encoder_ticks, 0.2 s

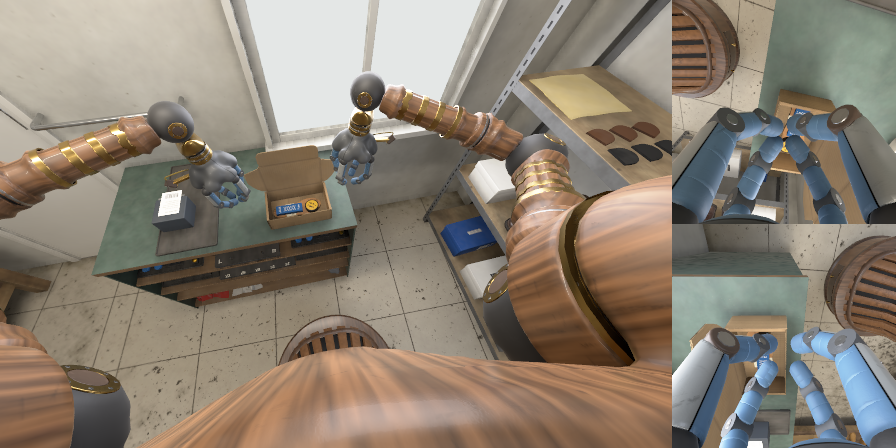R joints 51 72 -86 115 79 -95 -72, 608 -169 242, -1 12 -99, -71 70 9, 28, tips 0 -24 179, 24 0 179, 0 24 179, -24 0 179. L joints 55 84 -95 117 85 -82 -59, 602 198 239, 1 -12 -99, 53 84 -10, 13, tips 0 18 176, 15 0 174, 0 -15 174, -16 0 174. Torso joints 374. Base. Camera 102 -13 841, 48 -11 -87, -22 -98 0
2628,2866,1071,3360,2945,966,1226,28,0,-24,179,24,0,179,0,24,179,-24,0,179,2672,2999,969,3383,3011,1114,1376,13,0,18,176,15,0,174,0,-15,174,-16,0,174,374,0,0,2048

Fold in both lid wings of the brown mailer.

2600,2872,1089,3283,2956,995,1180,28,0,-24,179,24,0,179,0,24,179,-24,0,179,2657,3004,980,3312,3044,1129,1196,22,0,24,179,24,0,178,0,-24,178,-24,0,178,373,0,0,2048
